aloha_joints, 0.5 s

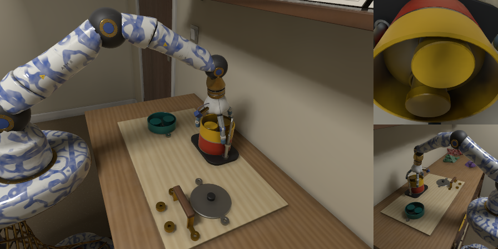R joints -2 50 -15 68 20 54 -92, 688 -48 114, 20 6 -98, 26 96 11, 137, tips 0 -78 147, 66 36 147, -67 36 147. Torso joints 580. Base. Camera 242 -639 589, 39 74 -54, 90 -44 5
[-0.033, 0.866, -0.256, 1.190, 0.346, 0.936, -1.599, 0.96, 0.000, -0.078, 0.147, 0.066, 0.036, 0.147, -0.067, 0.036, 0.147, 0.580, 0.000, 0.000, 0.000]

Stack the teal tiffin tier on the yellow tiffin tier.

[-0.034, 0.851, -0.259, 1.179, 0.339, 0.962, -1.593, 1.00, 0.000, -0.083, 0.147, 0.071, 0.041, 0.147, -0.071, 0.041, 0.147, 0.580, 0.000, 0.000, 0.000]
